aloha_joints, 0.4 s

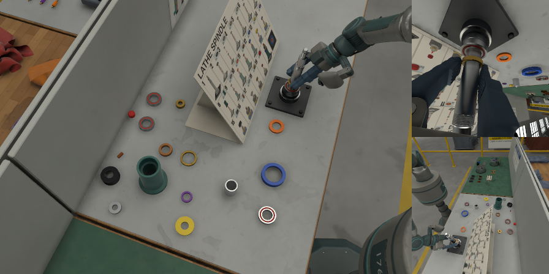R joints 80 74 67 50 58 -124, 301 -611 107, 62 20 -75, -19 98 11, 38. Torso joints 344. Base. Camera 589 121 1116, 1 -46 -89, -100 -2 1
[1.397, 1.293, 1.168, 0.874, 1.013, -2.157, 0.42, 0.344, 0.000, 0.000, 0.000]

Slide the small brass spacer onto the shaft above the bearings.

[1.397, 1.330, 1.140, 0.875, 1.013, -2.157, 0.55, 0.344, 0.000, 0.000, 0.000]
